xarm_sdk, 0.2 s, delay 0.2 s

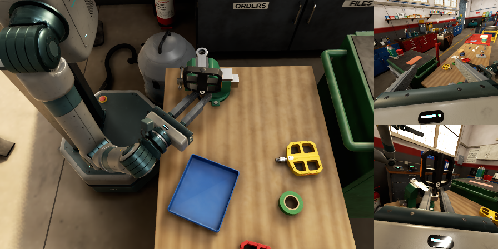R 481 -250 140, 64 77 0, 77 -64 0, 23. L 544 54 402, 62 -75 -24, -76 -65 4, 128. Camera 471 -716 821, -4 48 -88, 100 2 -4
right.set_servo_cartesian([481.3, -250.4, 140.5, 29.5, -90.0, -159.5])
right.set_gripper_position(150)
left.set_servo_cartesian([544.0, 54.0, 402.4, 170.4, -75.6, -40.3])
left.set_gripper_position(850)

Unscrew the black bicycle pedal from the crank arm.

right.set_servo_cartesian([476.9, -243.6, 139.5, -126.7, -89.9, -3.6])
right.set_gripper_position(144)
left.set_servo_cartesian([544.8, 52.7, 402.1, 170.6, -75.6, -40.5])
